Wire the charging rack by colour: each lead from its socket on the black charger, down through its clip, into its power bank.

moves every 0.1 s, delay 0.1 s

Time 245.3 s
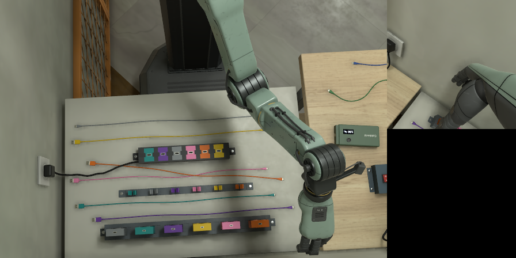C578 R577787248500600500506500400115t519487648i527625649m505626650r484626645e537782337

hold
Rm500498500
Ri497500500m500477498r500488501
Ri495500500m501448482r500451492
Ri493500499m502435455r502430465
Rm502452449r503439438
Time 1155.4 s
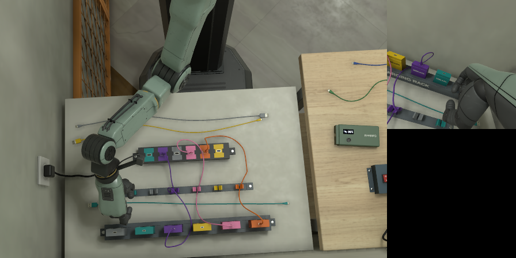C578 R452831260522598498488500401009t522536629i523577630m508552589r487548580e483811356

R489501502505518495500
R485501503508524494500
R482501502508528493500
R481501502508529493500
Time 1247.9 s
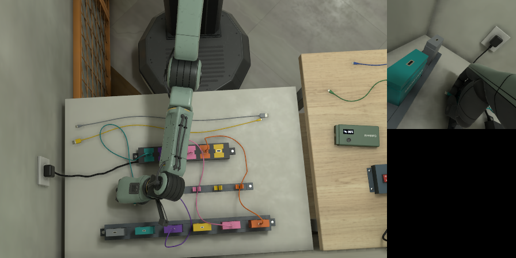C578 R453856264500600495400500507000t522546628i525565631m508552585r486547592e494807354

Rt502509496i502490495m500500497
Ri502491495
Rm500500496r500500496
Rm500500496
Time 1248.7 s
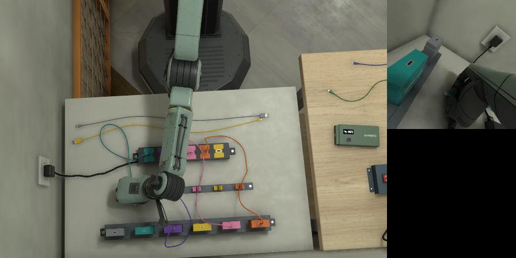C578 R452857264500600495400500507000t522547628i526564631m508553578r486548574e494807355

Rr500501497
hold
R501501499r500501497
R502501497501500500500
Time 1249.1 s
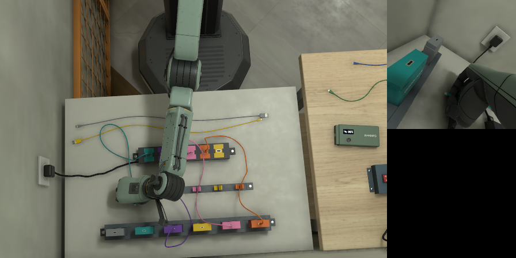C578 R452857264500600495400500507000t522547628i526564631m508554577r486549571e494807354

R504501494502499500500m500500499r500501497
R506501491503498500500
R507500489502498499500
R508498488499495499500r500502499
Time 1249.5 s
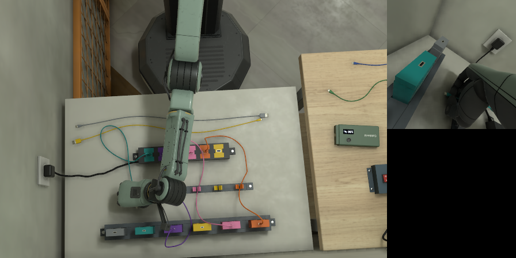C578 R455857261500600498400501505000t522547628i526564631m508554576r486550568e494801350

R509494487495493500500
R508489490490494500500
R506484492485495500500
R504481494482497500500
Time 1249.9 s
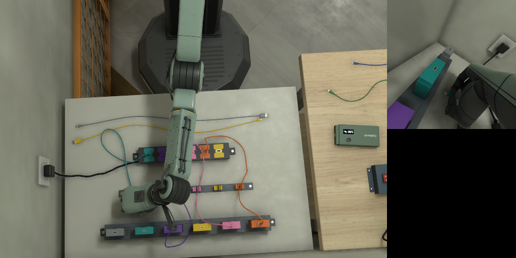C578 R458852256501599485400500496000t522547628i526564631m508554576r486552567e496808355

R503474494478500500500
R503466494476502500500
R504460493474504500500
R503456492474503501500
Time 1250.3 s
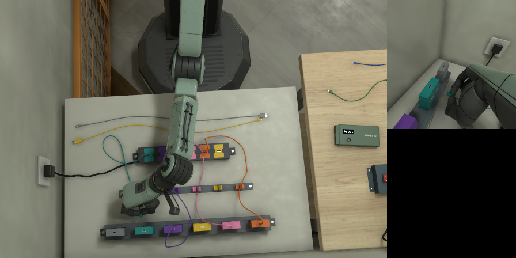C578 R460835251499585447400498499000t522547628i526564631m508554576r486552567e497819364

R501457492474498504500
R498462492477491509500
R496471492483484515500
R497479493488480520500
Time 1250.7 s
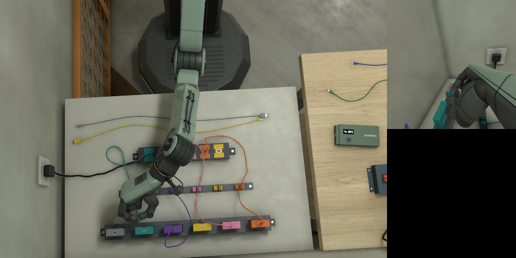C578 R459818246499565424403480484000t522547628i526564631m508554576r486552567e497826373

R499487495493479522500
R501492496496479522500
R501496496498480521500
R502499497499482520500
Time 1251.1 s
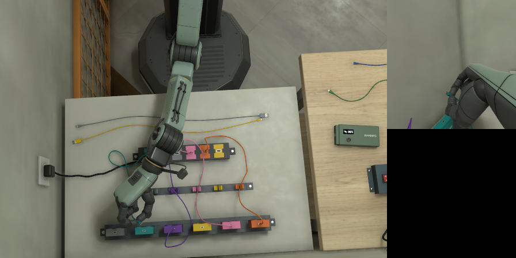C578 R460815244502562422421453461000t522547628i526564631m508554576r486552567e494832381

R502500498499484518500
R500500498499486516500
R500500498499487515500
R499500498499488515500
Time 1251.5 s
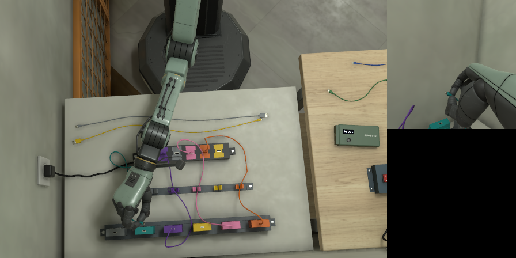C578 R461815243503562422450433445000t522547628i526564631m508554576r486552567e490833384

R499500498498490514500
R498500498498490513500
R498500499499490513500
R498499498498491514500
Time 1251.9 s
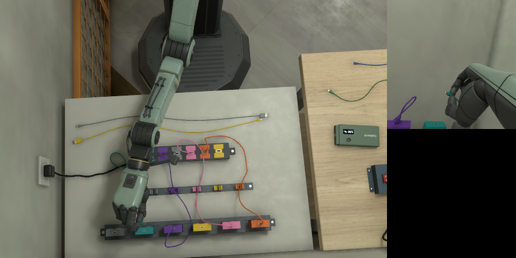C578 R460815243502561421470425441000t522547628i526564631m508554576r486552567e487833384

R499500498498491514500
R499501498498491514500
R500500497498490514500
R501500497498490515500
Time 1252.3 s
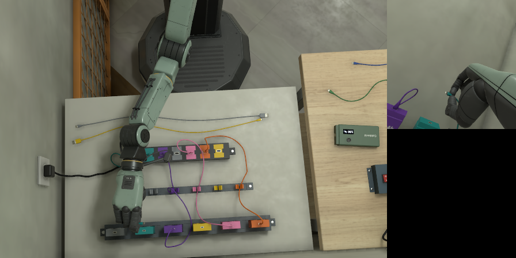C578 R459815242500559419496419441000t522547628i526564631m508554576r486552567e484831383

R502499497498490516500
R503499498497490516500
R503499498496489516500
R504499497496489518500
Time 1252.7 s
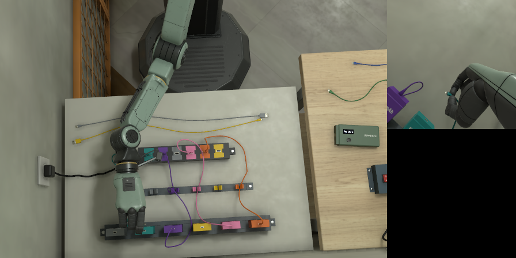C578 R460814240498554416528420448000t522547628i526564631m508554576r486552567e480829380

R504499497496488519500
R503501497495487520500
R502501498493486522500
R501501498492485524500
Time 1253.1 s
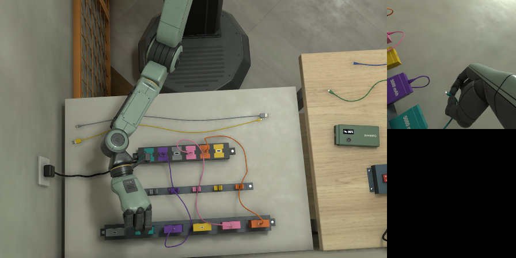C578 R462814239499547412558428461000t522547628i526564631m508554576r486552567e476824376

R498501497492485525500
R495503497491485526500
R494504497490484526500
R493503497490485523500
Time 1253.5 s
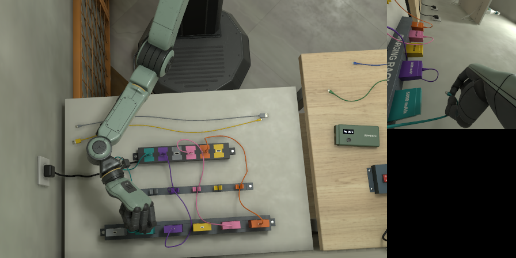C578 R461815237504534406588454487000t522547628i526564631m508554576r486552567e468815369

R495502497491488518500
R497502498494492512500
hold
hold
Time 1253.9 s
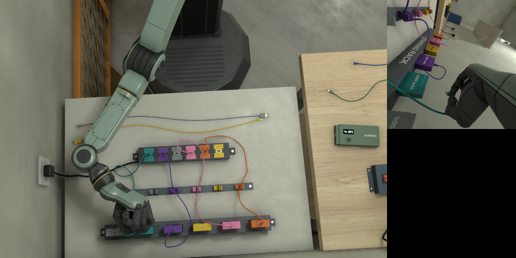C578 R459815237510526404596471502000t522547628i526564631m508554576r486552567e464808365

hold
hold
hold
Re500504500
Re500507500
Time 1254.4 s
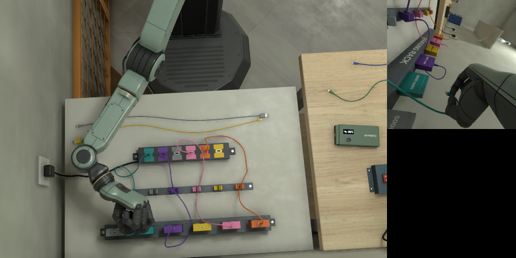C578 R459815237510526404596471502000t522547628i526564631m508554576r486552567e464808365

Re500510500
Re500512499
R500499500e500514499
Re499515498
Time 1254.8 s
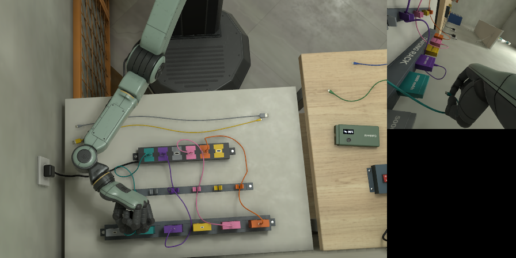C578 R459815237510526404596471502000t522547628i526564631m508554576r486552567e464814364

Re499516498
Re499516498
Re499516498
Re499516497
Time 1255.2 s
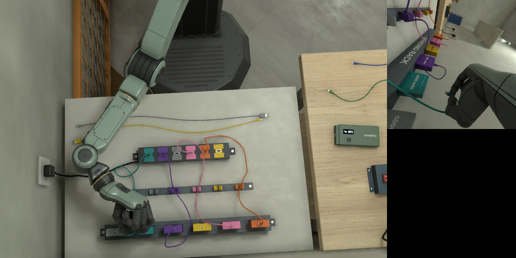C578 R459815237510526404596471502000t522547628i526564631m508554576r486552567e463821363

Re499515497
Re499514497
Re499512497
R500500500e499510498
